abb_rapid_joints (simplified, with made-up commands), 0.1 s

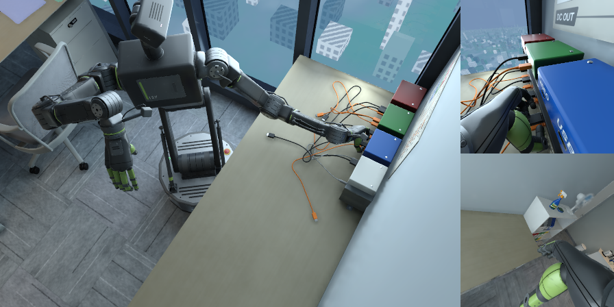R joints 123 19 -77 80 -96 101 -121, 502 -50 525, 0 0 -100, 100 0 0, 96, tips 15 -12 123, 21 106 124, 4 106 125, -13 107 122, -28 104 102. L joints 16 39 41 63 -24 -76 109, 293 811 65, 33 44 -83, 82 -58 1, 21, tips 16 -22 108, 17 -72 108, 7 -44 68, -10 -42 59, -22 -41 53. Torso joints 474. Base. Camera 989 278 1526, -45 -3 -89, 9 99 -8
T_ROB_R: MoveAbsJ [122.7,19.3,-76.9,79.6,-96.2,100.7,-120.7], v10, fine, tool0;
T_ROB_R: g_MoveTo 96.0;
T_ROB_R: Set_thumb [15.0,-12.0,123.1];
T_ROB_R: Set_index [21.1,105.7,124.2];
T_ROB_R: Set_middle [4.0,106.3,125.3];
T_ROB_R: Set_ring [-12.5,106.7,121.6];
T_ROB_R: Set_little [-28.2,104.4,102.2];
T_ROB_L: MoveAbsJ [15.6,39.0,40.8,62.7,-24.1,-75.8,108.8], v10, fine, tool0;
T_ROB_L: g_MoveTo 21.3;
T_ROB_L: Set_thumb [15.9,-21.6,107.6];
T_ROB_L: Set_index [17.0,-72.1,107.9];
T_ROB_L: Set_middle [6.6,-43.7,68.2];
T_ROB_L: Set_ring [-10.1,-41.6,58.9];
T_ROB_L: Set_little [-22.2,-40.8,53.4];
Set_torso [473.7];
Set_base [0.0,0.0,0.0];

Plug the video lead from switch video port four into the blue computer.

T_ROB_R: MoveAbsJ [122.7,19.2,-76.9,79.5,-96.2,100.7,-120.7], v10, fine, tool0;
T_ROB_L: MoveAbsJ [13.1,38.8,41.3,68.1,-22.5,-79.4,107.6], v300, fine, tool0;
T_ROB_L: g_MoveTo 20.4;
T_ROB_L: Set_thumb [16.7,-22.1,106.8];
T_ROB_L: Set_index [16.7,-72.3,107.3];
T_ROB_L: Set_middle [6.6,-43.8,73.5];
T_ROB_L: Set_ring [-10.2,-40.6,63.7];
T_ROB_L: Set_little [-21.1,-39.8,56.6];
Set_base [-0.1,-0.2,0.0];
